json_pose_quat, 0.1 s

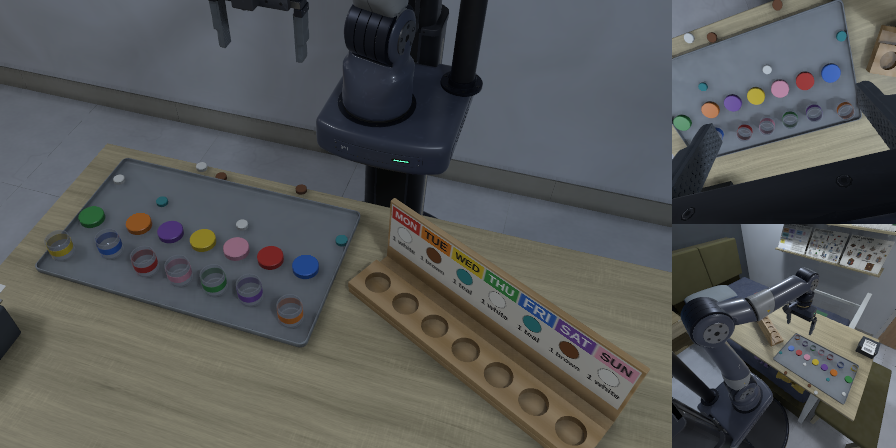R 389 -81 365, 0 0 -100, 0 100 0, 110. Base. Camera 1118 302 871, -63 -24 -74, -34 94 -1
{"arm": {"position": [0.389, -0.081, 0.365], "rotation": [0.000, 0.000, -1.000, 0.000], "gripper": 0.110}, "base": [0.000, 0.000, 0.000]}

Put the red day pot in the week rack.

{"arm": {"position": [0.407, -0.096, 0.342], "rotation": [-0.004, 0.039, -0.999, -0.001], "gripper": 0.070}}
